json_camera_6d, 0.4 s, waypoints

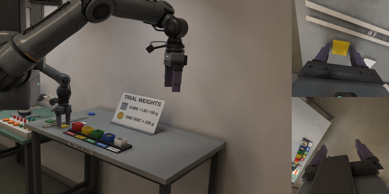R 96 -41 1077, -5 98 20, 19 21 -96, 94. L -523 172 1866, -5 98 20, 52 -14 84, 64. Base. Camera 595, 5 -98 -20
{"right": {"position": [0.096, -0.041, 1.077], "rotation": [0.981, 0.009, 0.192, 0.186, 0.210, -0.960], "gripper": 0.094}, "left": {"position": [-0.523, 0.172, 1.866], "rotation": [-0.851, -0.146, 0.504, 0.523, -0.143, 0.840], "gripper": 0.064}, "base": [0.000, 0.000, 0.000]}

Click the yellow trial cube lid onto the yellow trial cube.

{"right": {"position": [0.096, -0.041, 1.077], "rotation": [0.981, 0.009, 0.192, 0.186, 0.210, -0.960], "gripper": 0.094}, "left": {"position": [-0.524, 0.176, 1.867], "rotation": [-0.849, -0.147, 0.508, 0.526, -0.146, 0.838], "gripper": 0.024}, "base": [0.000, 0.000, 0.000]}
